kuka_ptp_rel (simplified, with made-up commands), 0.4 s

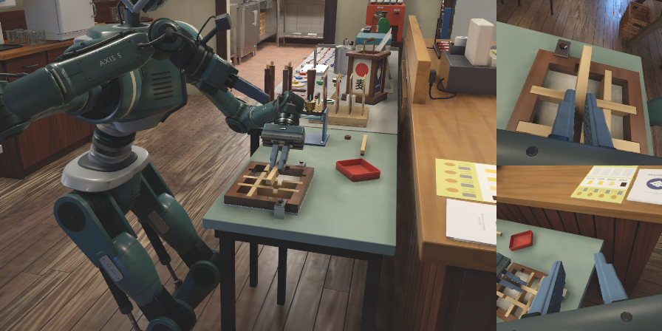R joints 146 87 -119 138 87 -53 -152, 417 -234 329, 74 42 -52, 50 -87 1, 36. L joints 29 30 -36 112 -100 74 -41, 401 19 78, 0 -79 -61, -100 0 0, 11. Torso joints 349. Base. Camera 654 -1129 552, -26 89 -37, 96 28 0

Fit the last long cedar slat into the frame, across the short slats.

L: PTP_REL {A1 -0.65, A2 0.01, A3 -0.32, A4 -0.67, A5 -0.24, A6 -0.69, A7 -1.06}
L: GRIP(0.0)
